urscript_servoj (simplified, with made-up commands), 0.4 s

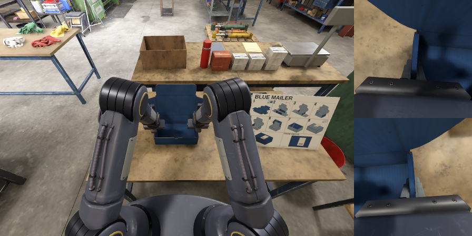R joints -33 58 -32 100 11 9 3, 561 -113 34, 40 0 -91, 1 -100 0, 9. L joints -32 57 -32 101 9 8 5, 557 122 35, 41 1 -91, 1 -100 0, 8. Torso joints 528. Base. Head 0 50. Camera 51 0 738, 64 0 -77, 0 -100 0
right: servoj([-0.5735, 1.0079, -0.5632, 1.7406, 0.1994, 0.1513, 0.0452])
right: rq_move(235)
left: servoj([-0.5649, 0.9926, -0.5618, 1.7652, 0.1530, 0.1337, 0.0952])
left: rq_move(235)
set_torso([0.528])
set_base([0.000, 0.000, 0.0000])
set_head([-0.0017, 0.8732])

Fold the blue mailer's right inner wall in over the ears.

right: servoj([-0.5708, 1.0057, -0.5593, 1.7402, 0.1970, 0.1528, 0.0409])
right: rq_move(254)
left: servoj([-0.5629, 0.9916, -0.5585, 1.7662, 0.1533, 0.1300, 0.0948])
left: rq_move(255)
set_base([0.000, 0.000, 0.0002])
